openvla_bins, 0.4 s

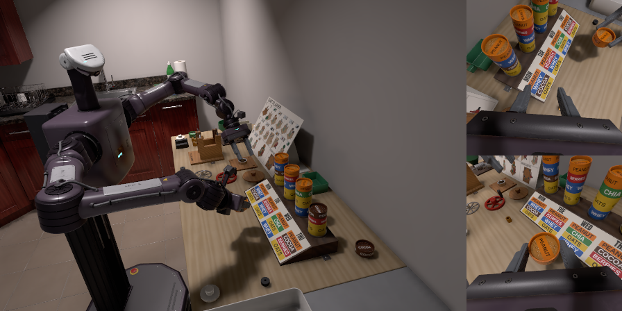R 18 159 1002, 41 24 88, 88 16 -45, 55. L 49 -3 1212, 40 91 -9, -82 32 -48, 48. Base. Camera 735, -7 -89 -45

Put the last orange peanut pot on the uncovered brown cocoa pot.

195 110 99 132 173 150 116 56 153 150 117 182 146 111 128 128 128
